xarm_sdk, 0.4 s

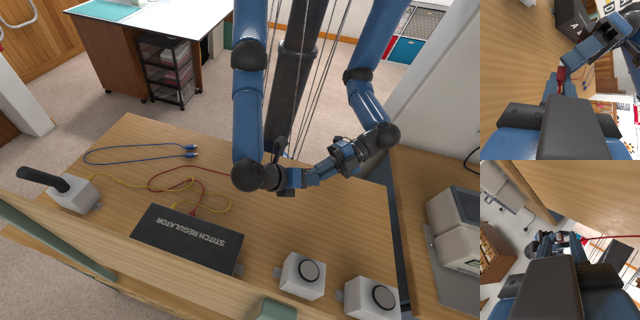R 551 51 124, -44 75 -50, -31 -65 -70, 36. L 523 71 114, 46 -76 -46, -30 -62 72, 15. Base. Camera 940 -109 632, -64 -6 -77, -17 98 6
right.set_servo_cartesian([551.1, 51.0, 123.8, -125.5, 31.3, 10.2])
right.set_gripper_position(324)
left.set_servo_cartesian([523.3, 70.7, 114.4, 122.5, -31.0, 13.1])
left.set_gripper_position(135)
base.move(0.0, 0.0, 0.0)

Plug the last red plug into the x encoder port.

right.set_servo_cartesian([566.8, 6.8, 143.7, -123.7, 23.3, 11.9])
left.set_servo_cartesian([523.4, 70.8, 114.5, 122.5, -31.0, 13.1])
left.set_gripper_position(0)
base.move(-0.1, 0.0, 0.0)
